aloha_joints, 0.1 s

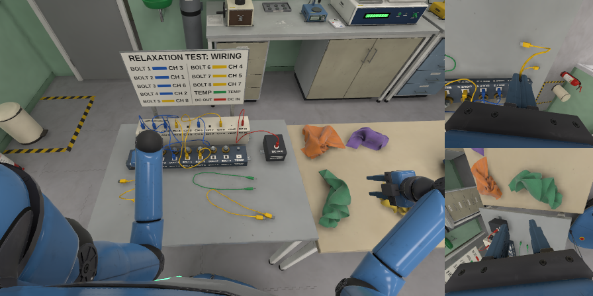R joints 31 14 112 26 -106 -131, 527 -376 1125, 47 21 -86, -80 -31 -51, 40. L joints 17 3 115 -21 -111 -8, 419 397 1052, 0 35 -94, -30 89 33, 3. Torso joints 838. Base. Head 15 54. Camera 102 18 1755, 57 15 -81, 25 -97 0
[0.298, 0.056, 2.014, -0.365, -1.936, -0.144, 0.03, 0.545, 0.242, 1.963, 0.456, -1.850, -2.290, 0.42, 0.838, 0.000, 0.000, 0.000, 0.254, 0.936]

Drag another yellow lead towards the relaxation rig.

[0.233, 0.075, 1.875, -0.258, -1.917, -0.005, 0.00, 0.545, 0.242, 1.962, 0.457, -1.850, -2.291, 0.42, 0.838, 0.000, 0.000, 0.000, 0.254, 0.936]
